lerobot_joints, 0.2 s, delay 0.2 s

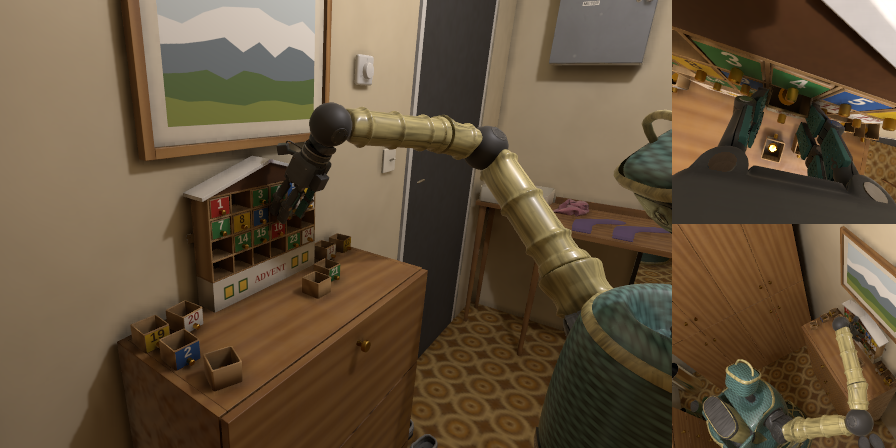R joints 141 39 66 100 -79 -85 70, 764 -192 198, 48 -14 -87, -28 -96 0, 49. Torso joints 386. Camera 368 634 468, 30 -90 -32, -94 -33 3
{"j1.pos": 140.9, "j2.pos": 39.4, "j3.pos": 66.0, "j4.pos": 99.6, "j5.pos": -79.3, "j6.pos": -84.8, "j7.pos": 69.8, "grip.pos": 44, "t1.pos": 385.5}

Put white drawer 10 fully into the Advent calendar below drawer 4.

{"j1.pos": 140.9, "j2.pos": 39.4, "j3.pos": 66.0, "j4.pos": 99.5, "j5.pos": -79.3, "j6.pos": -84.8, "j7.pos": 69.8, "grip.pos": 55, "t1.pos": 385.5}
